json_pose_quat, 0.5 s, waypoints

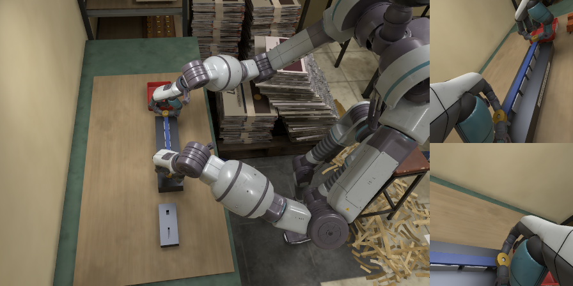R 760 -142 82, 0 3 -100, 90 -43 -1, 9, tips 22 36 132, 28 77 135, 9 54 82. L 771 151 83, 1 1 -100, -74 68 0, 9, tips 25 -37 133, 27 -79 135, 9 -54 81. Camera 774 794 1126, -14 -59 -80, -99 16 6
{"right": {"position": [0.760, -0.142, 0.082], "rotation": [0.012, -0.846, -0.533, -0.009], "gripper": 0.009, "thumb": [0.022, 0.036, 0.132], "index": [0.028, 0.077, 0.135], "middle": [0.009, 0.054, 0.082]}, "left": {"position": [0.771, 0.151, 0.083], "rotation": [0.007, -0.402, 0.916, 0.003], "gripper": 0.009, "thumb": [0.025, -0.037, 0.133], "index": [0.027, -0.079, 0.135], "middle": [0.009, -0.054, 0.081]}}

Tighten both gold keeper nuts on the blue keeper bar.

{"right": {"position": [0.762, -0.140, 0.084], "rotation": [0.001, -0.813, -0.582, -0.005], "gripper": 0.011, "thumb": [0.022, 0.036, 0.133], "index": [0.028, 0.079, 0.135], "middle": [0.009, 0.055, 0.083]}, "left": {"position": [0.770, 0.149, 0.083], "rotation": [0.003, -0.453, 0.892, 0.000], "gripper": 0.010, "thumb": [0.025, -0.036, 0.133], "index": [0.027, -0.080, 0.135], "middle": [0.009, -0.054, 0.082]}}
